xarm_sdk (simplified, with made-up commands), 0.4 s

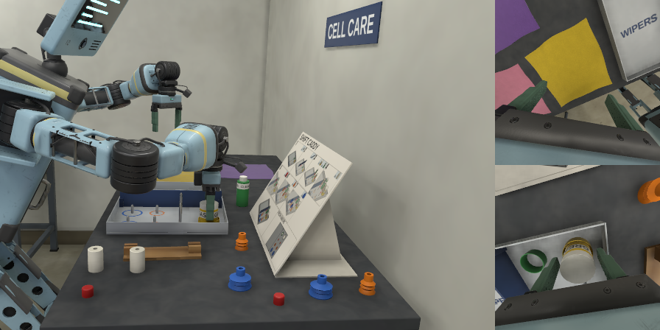R 522 -253 50, 0 1 -100, -17 -99 -1, 70. L 469 268 207, 0 -1 -100, -77 -64 1, 110. Base. Camera 251 -1420 462, 30 93 -22, 95 -30 5
right.set_servo_cartesian([522.2, -252.7, 49.8, -179.7, 0.2, -9.7])
right.set_gripper_position(543)
left.set_servo_cartesian([468.5, 267.9, 206.8, 179.5, -0.2, -50.4])
left.set_gripper_position(850)
base.move(0.0, 0.0, 0.0)

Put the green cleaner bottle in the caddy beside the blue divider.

right.set_servo_cartesian([522.1, -252.8, 64.4, -179.6, 0.2, -9.7])
